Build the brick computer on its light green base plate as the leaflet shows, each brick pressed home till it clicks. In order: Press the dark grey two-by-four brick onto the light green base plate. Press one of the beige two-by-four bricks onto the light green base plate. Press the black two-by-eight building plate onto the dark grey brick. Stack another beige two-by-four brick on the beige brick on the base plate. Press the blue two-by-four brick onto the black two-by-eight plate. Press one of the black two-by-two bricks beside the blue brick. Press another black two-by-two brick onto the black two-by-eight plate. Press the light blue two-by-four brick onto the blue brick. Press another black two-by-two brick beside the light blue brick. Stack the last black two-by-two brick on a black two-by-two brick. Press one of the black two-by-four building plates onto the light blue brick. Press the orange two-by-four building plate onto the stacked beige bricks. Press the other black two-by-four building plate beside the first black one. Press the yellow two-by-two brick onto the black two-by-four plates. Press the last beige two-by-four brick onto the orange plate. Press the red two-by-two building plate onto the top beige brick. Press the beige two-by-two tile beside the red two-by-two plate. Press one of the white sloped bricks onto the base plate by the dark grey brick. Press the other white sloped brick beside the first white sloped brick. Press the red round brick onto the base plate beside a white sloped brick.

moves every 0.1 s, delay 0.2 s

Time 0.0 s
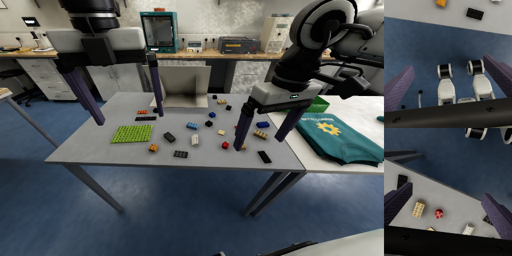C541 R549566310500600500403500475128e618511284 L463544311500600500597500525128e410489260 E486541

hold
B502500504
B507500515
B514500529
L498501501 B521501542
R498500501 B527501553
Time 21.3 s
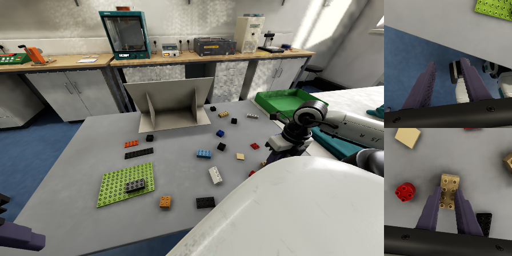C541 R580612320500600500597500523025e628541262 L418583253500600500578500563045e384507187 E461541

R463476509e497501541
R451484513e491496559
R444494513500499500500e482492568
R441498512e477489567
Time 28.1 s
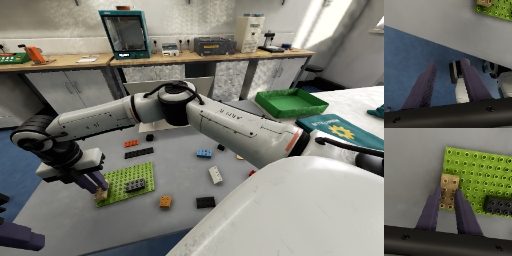C541 R420610296500600500595500530025e493534313 L418583253500600500578500563045e384507187 E461541

hold
R500502500
R500504500
R500505500
R500506500
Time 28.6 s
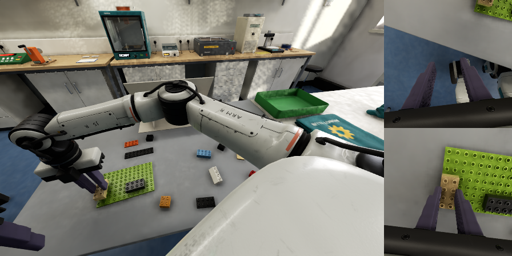C541 R420609296500600500595500530025e493534313 L418583253500600500578500563045e384507187 E461541

R500510500
R500513500
R500518500
R500519500
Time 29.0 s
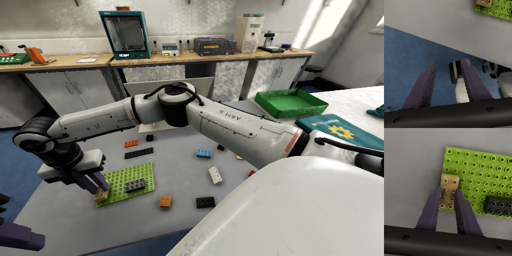C541 R420611297500600500595500530025e493535313 L418583253500600500578500563045e384507187 E461541

R500520500
hold
hold
R500510500
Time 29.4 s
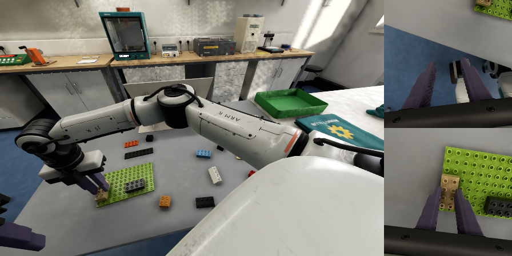C541 R419612297500600500595500530025e492536313 L418583253499600500578500563045e383507187 E461541

R500502500
R500500500
hold
hold
hold
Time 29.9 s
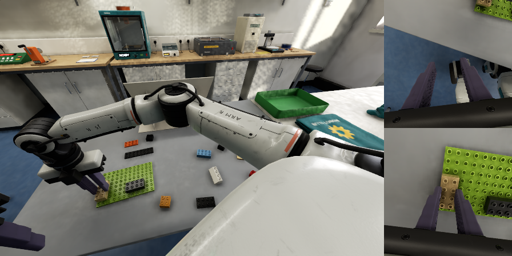C541 R420612297500600500595500530025e493535313 L418583253500600500578500563045e384507187 E461541

R500500500500499500520
hold
hold
hold
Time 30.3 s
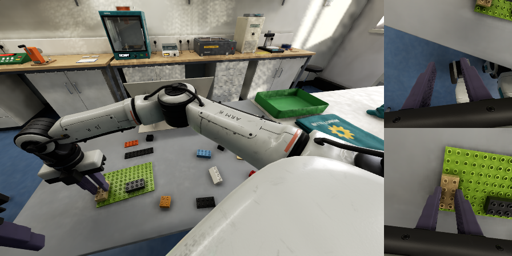C541 R420612296500600500595500531030e493535313 L418583253500600500578500563045e384507187 E461541

R500499501
R501493503500498500500
R503487507500493500500
R508486518500482500500
